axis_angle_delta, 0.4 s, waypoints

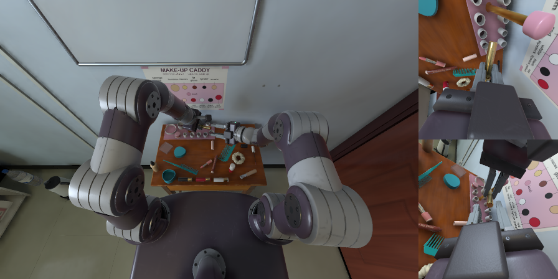R 451 -26 951, 45 81 -37, 63 0 78, 35. L 492 48 927, 35 -30 -89, 86 -28 43, 16. Base. Head 0 57. Camera 12 0 1546, 54 0 -84, 0 -100 0

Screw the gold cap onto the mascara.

right position: 1.9 2.7 -1.2; rotation: 0.10 0.14 -0.99 0.5
left position: 0.0 0.0 0.0; rotation: -0.64 0.60 0.48 0.1; gripper: 0.1
head: 0.1 -0.1
